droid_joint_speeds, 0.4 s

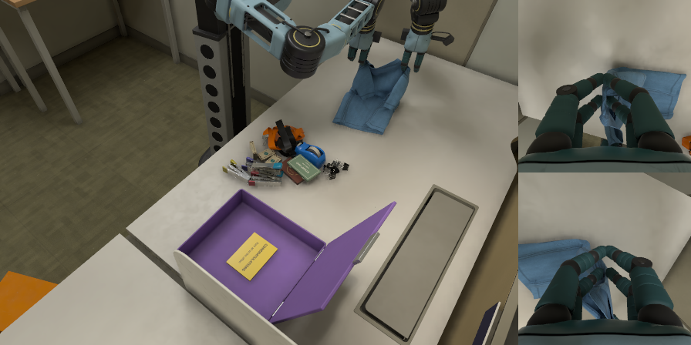R joints 77 23 -86 107 -98 76 170, 385 47 879, -3 29 -96, -5 95 29, 0, tips 19 -3 132, 19 6 133, -19 8 132, -19 -9 132. L joints 87 13 -92 69 -99 92 -31, 549 66 889, 5 15 -99, 4 -99 -14, 0, tips 19 3 132, 19 -6 133, -19 -8 133, -19 8 133. Torso joints 653. Base. Camera 611 -1036 1563, -31 56 -77, 88 48 0

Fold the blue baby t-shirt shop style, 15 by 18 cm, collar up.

[0.03, -0.71, -0.17, -0.68, -0.03, 0.19, -0.01, 1.00, 0.000, 0.000, 0.000, 0.000, 0.000, 0.000, 0.000, 0.000, 0.000, 0.000, 0.000, 0.000, -0.18, 0.59, 0.06, 0.38, 0.02, -0.33, -0.20, 1.00, 0.000, 0.000, 0.000, 0.000, 0.000, 0.000, 0.000, 0.000, 0.000, 0.000, 0.000, 0.000, 0.000, 0.000, 0.000, 0.000]
